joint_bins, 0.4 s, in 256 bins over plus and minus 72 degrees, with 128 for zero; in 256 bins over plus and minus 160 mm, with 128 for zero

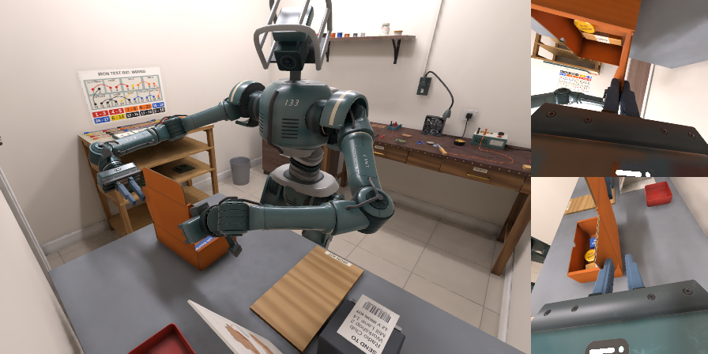R joints 67 39 -64 58 -51 82 -86, 560 -176 147, -9 86 -50, 99 10 0, 20. L joints 58 38 -60 84 -66 59 -61, 527 53 143, 4 -86 -50, 100 5 0, 5. Torso joints 426. Base. Camera 788 576 551, -65 -62 -44, -69 73 0

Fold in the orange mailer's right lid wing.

125 131 128 145 127 118 136 104 128 128 128 128 128 128 128 1 128 128 128 128
